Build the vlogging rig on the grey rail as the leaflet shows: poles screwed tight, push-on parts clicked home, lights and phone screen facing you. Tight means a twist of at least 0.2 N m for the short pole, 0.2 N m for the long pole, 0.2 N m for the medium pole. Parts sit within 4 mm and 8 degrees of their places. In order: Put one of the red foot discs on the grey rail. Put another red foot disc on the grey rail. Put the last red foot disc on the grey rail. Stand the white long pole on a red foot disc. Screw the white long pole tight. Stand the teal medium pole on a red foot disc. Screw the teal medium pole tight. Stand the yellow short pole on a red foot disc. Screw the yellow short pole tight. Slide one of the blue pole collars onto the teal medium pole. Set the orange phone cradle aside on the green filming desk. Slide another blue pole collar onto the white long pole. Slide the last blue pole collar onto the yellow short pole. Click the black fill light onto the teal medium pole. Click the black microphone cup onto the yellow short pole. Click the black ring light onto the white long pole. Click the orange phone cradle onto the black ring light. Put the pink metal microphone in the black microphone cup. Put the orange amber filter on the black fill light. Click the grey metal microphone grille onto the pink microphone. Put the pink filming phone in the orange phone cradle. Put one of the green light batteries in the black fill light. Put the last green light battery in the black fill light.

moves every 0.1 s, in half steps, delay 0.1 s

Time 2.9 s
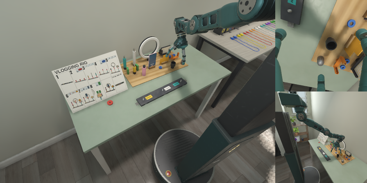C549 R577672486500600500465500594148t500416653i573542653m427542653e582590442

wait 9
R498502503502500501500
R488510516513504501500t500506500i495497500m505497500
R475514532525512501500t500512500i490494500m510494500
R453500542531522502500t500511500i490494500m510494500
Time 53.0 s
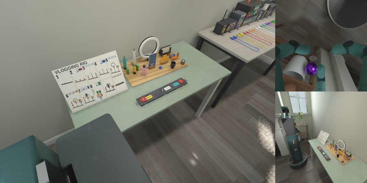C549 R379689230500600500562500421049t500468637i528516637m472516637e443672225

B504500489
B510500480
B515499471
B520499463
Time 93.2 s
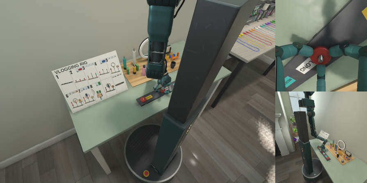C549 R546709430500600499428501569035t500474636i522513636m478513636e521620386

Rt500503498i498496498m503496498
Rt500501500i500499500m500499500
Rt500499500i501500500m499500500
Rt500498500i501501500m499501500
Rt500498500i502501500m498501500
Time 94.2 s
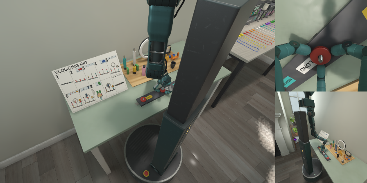C549 R546709430500600499428501569045t500468636i527515636m474515636e521620386

R500490500
R500474500
R500462500
R500458500
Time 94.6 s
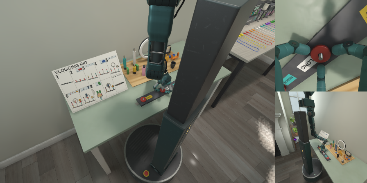C549 R546707430500600499428501569047t500468636i528516636m473516636e521620385

R499468498
hold
R500498500
hold
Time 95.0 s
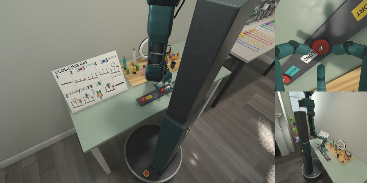C549 R546700430501600499428501569047t500468636i528516636m473516636e520620382

hold
Rt500499502i502501502m498501502
Rt500489509i510506509m490506509
Rt500474515i526515516m474515516
Rt500457514i534520514m466520514
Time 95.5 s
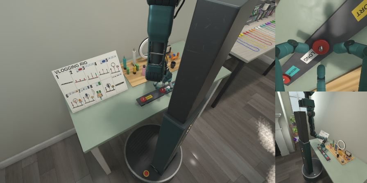C549 R546700430500600499428501569060t500461643i533519642m467519642e520620382

Rt500461507i531518507m469518507
Rt500474500i522513500m478513500
hold
hold
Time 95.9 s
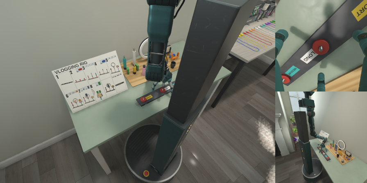C549 R546700430500600499428501569146t500418653i570540653m430540653e520620382

Rt500499500
hold
hold
R506490520505510497500t500509500i495497500m505497500
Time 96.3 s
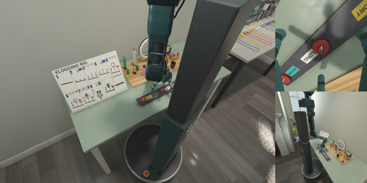C549 R546700430500600499428501569148t500415652i573542652m428542652e520620382

R512480542512522493500t500513500i490494500m510494500
R517478568520536487500t500511500i490494500m510494500
R515480583530550484500t500508500i490494500m510494500
R510484586535558480500t500505500i490494500m510494500
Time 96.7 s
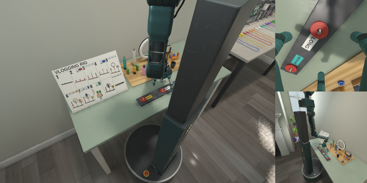C549 R549696441509599510444496582127t500428653i562536653m438536653e521620387

R506486581534562479500t500505500i490494500m510494500
R500484575536562478500t500505500i490494500m510494500
R496480569538560478500t500507500i490494500m510494500
R494474561542560476500t500508500i490494500m510494500
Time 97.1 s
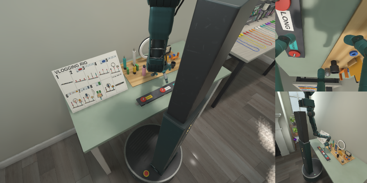C549 R550693459533591526484478596104t500435653i550529653m450529653e522618397

R492466555543558475500t500509500i490494500m510494500
R492458548547556477500t500509500i490494500m510494500
R492450543552552481500t500509500i490494500m510494500
R493446538557550485500t500508500i489494500m511494500
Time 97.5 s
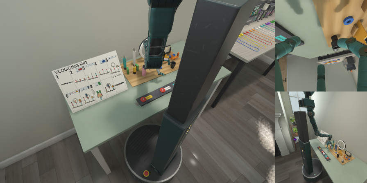C549 R549684471561571534517446583079t500446653i539522653m462522653e520617402

R494444535558546491500t500510500i489494500m511494500
R487440536563540498500t500512500i495497500m505497500
R480434539567536505500t500512500i495497500m504498500
R473424536567534509500t500513500i498499500m502499500
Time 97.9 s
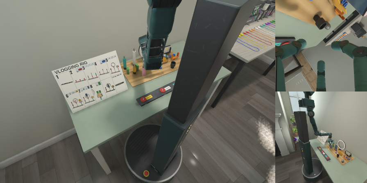C549 R547671480576552539536416541055t500459653i528516653m472516653e518618400

R467418530565532513500t500502499i495497499m505497499
R460420527563532517500t500505498i491495497m509495497
R453432527556532521500t500502500i499499500m501499500
R448466533544530524500t500507499i497498499m503498499
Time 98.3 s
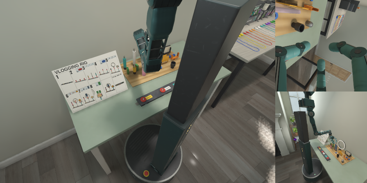C549 R538651487582541540551416482038t500468652i522512651m478513651e516618397

R445502537527528528500t500500501i505503502m496503502
R449530539506530539500t500500501i504502501
R454544539485530552500t500499501m496502501
R463536531470526557500
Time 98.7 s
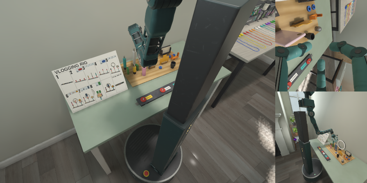C549 R527655494577557528564432463043t500469653i525515652m475514653e513616406

R472518520462522560500
R475498513463522561500
R471484511469526560500
R460480523484536553500
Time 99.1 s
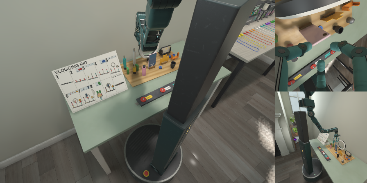C549 R520659498546589497582456464044t500469653i526515653m474515653e514607426

R449480535498546546500
R427482534512556537500
R411488523520562528500
R409496510523556521500
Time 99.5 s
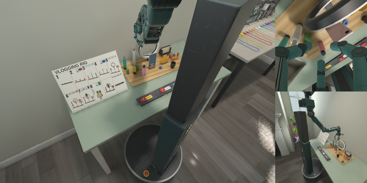C549 R505655504512598488573483434044t500469653i526515653m474515653e517601435

R423504501522546517500
R454516498515528509500
R483526499507512503500
R496520500
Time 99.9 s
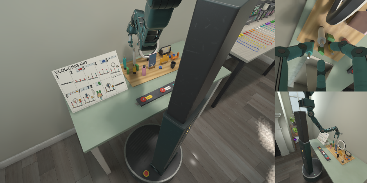C549 R491657505500600499552499415044t500469653i526515653m474515653e512606427

R500508500
hold
hold
hold
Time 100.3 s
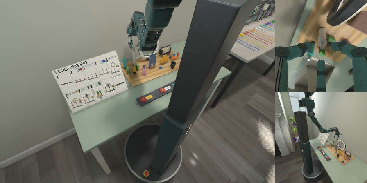C549 R491659505500600499552499414044t500469653i526515653m474515653e512607426

hold
R503506498501492502500
R505516497503486501500
R505532497502490499500
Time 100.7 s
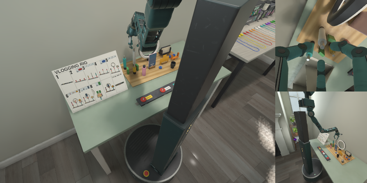C549 R491660505500600500555500416044t500469653i526515653m474515653e512607425

R502548499500496500500
R499564498500498500500
R500572500
R500572500
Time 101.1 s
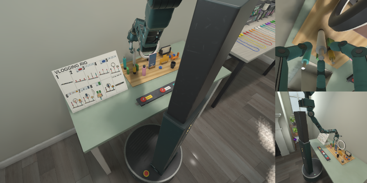C549 R492671504500600500558500419044t500469653i526515653m474515653e513607425

R500566500
R500550500
R500534500
R500516500
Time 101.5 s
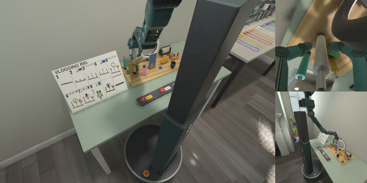C549 R492684505500600500558500419044t500469653i526515653m474515653e512605428

hold
hold
Rt500504500i497498500m503498500
Rt500509500i493496500m508496500
Rt500513500i489494500m511494500
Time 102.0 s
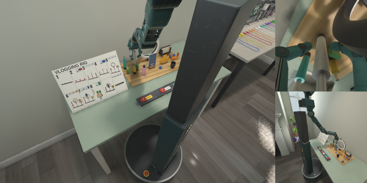C549 R492686505500600500558500419041t500472653i525514653m475514653e512605429

Rt500511500i489494500m511494500
Rt500508497i491495496m509495496
Rt500515492i481489488m519489488
R500498500t500524485i471483478m529483478
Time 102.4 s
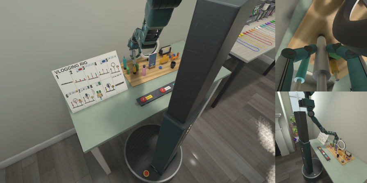C549 R492686505500600500558500419022t500482653i517510653m483510653e512605429

R500486500t500525486i470482478m530483478
R500472500t500524486
R500464500
R497462499
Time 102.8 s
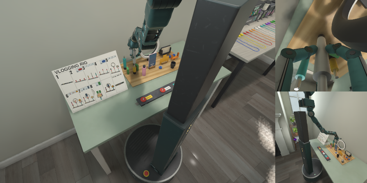C549 R492683504500600500558500419019t500483651i516509651m485509651e512606427

R490462495499498503500
R483460492497496507500
R486458490494490509500
R496458486491486513500
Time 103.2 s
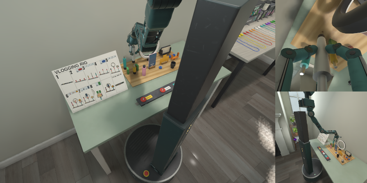C549 R490674504498600500559501419019t500483651i516509651m485509651e513607425

R506456472493488511500
R513452456496490509500
R516446435500494504500
R516444421506500501500
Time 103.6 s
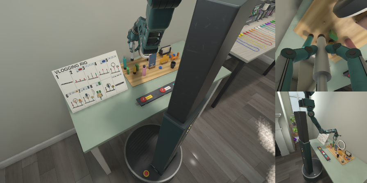C549 R490665497490599495566503425019t500483651i516509651m485509651e515610421

R516458409505502497500
R517476407503504493500
R516508417501506490500
R515536429501504487500
